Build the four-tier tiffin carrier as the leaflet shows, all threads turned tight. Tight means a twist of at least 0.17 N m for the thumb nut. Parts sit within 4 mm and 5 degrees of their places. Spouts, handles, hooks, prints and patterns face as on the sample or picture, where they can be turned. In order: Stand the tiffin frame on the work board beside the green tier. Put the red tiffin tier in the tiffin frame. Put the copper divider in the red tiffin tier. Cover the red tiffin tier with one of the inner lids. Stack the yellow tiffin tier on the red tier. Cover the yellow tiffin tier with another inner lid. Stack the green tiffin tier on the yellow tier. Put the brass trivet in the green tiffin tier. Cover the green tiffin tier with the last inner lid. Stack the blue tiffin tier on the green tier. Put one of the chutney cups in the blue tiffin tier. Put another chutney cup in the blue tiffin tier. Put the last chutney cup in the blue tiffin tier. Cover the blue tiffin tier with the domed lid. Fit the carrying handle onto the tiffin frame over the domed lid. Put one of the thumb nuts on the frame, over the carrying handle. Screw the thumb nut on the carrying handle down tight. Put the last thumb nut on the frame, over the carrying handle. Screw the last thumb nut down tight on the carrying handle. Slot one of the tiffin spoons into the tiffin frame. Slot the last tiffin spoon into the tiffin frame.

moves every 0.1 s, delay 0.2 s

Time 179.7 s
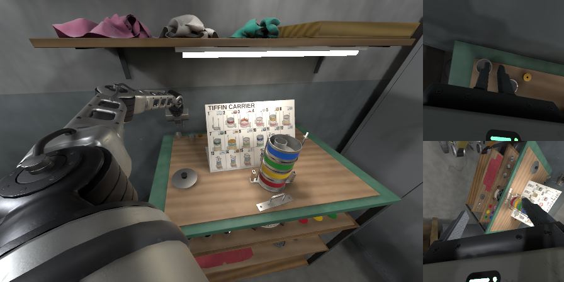C535 R577522209475585546434450556110e590527133 L457602430494590543599500514017e439533340 E549535

L500518500
L500508500
hold
hold
L501499500500500499482
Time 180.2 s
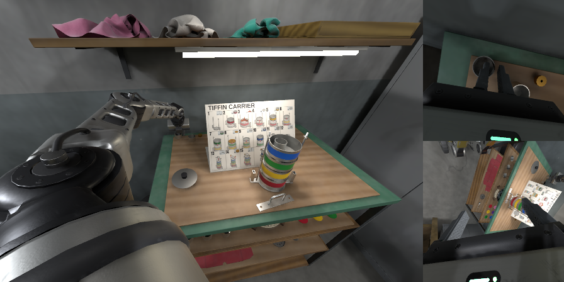C535 R577522209475585546434450556110e590527133 L457615430494590543599500514017e443538341 E549535

hold
L500500500
hold
L500499500
L500492499
